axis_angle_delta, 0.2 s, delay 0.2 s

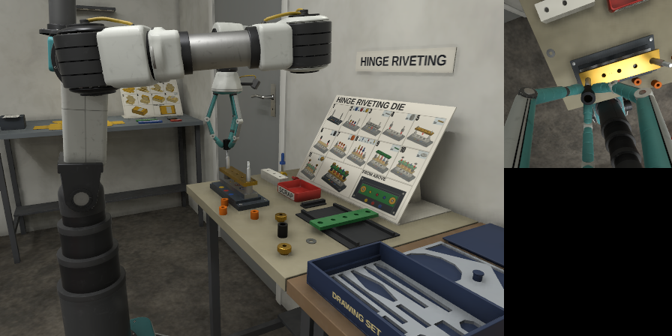R 400 48 139, -1 0 -100, -71 -70 1, 16, tips 0 -14 198, 12 6 198, -14 8 199. Base. Camera 28 -931 356, 40 88 -27, 91 -42 0

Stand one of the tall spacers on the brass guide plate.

position: 0.0 0.0 -3.5; gripper: 0.1; thumb: 0.1 0.7 -0.2; index: -1.1 -0.4 -0.4; middle: 1.2 -0.8 -0.5
base: 0.0 0.0 0.0
